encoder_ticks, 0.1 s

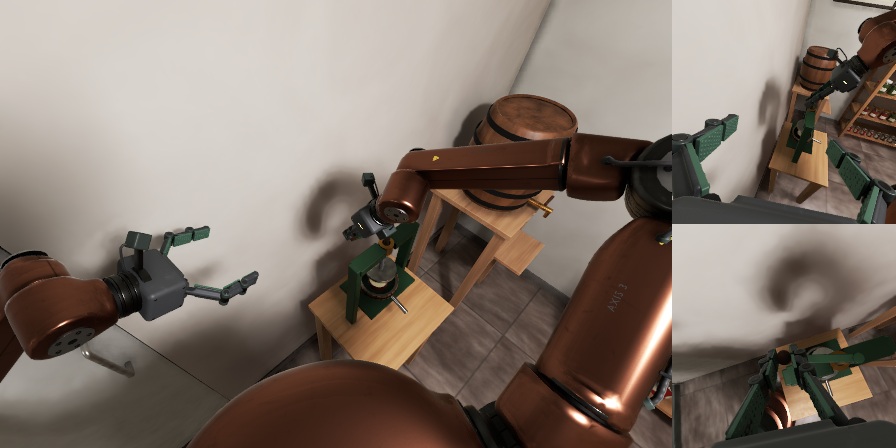R joints -43 144 43 113 -72 36 31, 525 -201 1245, 47 17 -87, 36 -93 1, 22. L joints 41 64 -6 133 -95 66 8, 442 88 1373, 53 -70 -47, -83 -55 -11, 138. Torso joints 567. Camera 63 -24 1863, 62 -17 -77, -27 -96 0
1563,3687,2539,3334,1226,2459,2404,22,2512,2776,1977,3566,971,2794,2136,138,567

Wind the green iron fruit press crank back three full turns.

1624,3584,2512,3424,1232,2531,2382,15,2512,2778,1980,3568,972,2795,2139,138,566
